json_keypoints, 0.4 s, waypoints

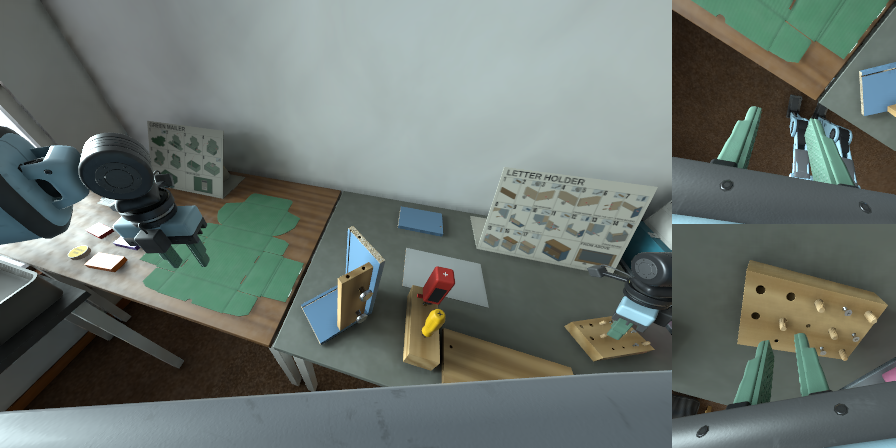R 302 -719 840, -22 -15 -96, 54 -84 1, 22. L 406 272 1059, 0 1 -100, 0 -100 -1, 44. Base. Head -3 45. Camera 125 -4 1422, 71 -4 -70, -5 -100 0
{"right": {"points": [328.4, -701.1, 955.2, 290.6, -701.2, 839.4, 313.1, -736.5, 839.6]}, "left": {"points": [406.9, 271.5, 1178.7, 406.6, 240.3, 1058.5, 406.3, 304.2, 1058.9]}, "base": [0.0, 0.0, 0.000], "head": [-0.052, 0.778]}

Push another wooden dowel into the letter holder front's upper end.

{"right": {"points": [330.0, -701.1, 923.3, 292.3, -701.2, 807.5, 314.7, -736.5, 807.8]}, "left": {"points": [406.5, 271.4, 1177.8, 406.3, 240.3, 1057.6, 406.1, 304.2, 1058.0]}, "base": [-0.2, -0.5, 0.001]}
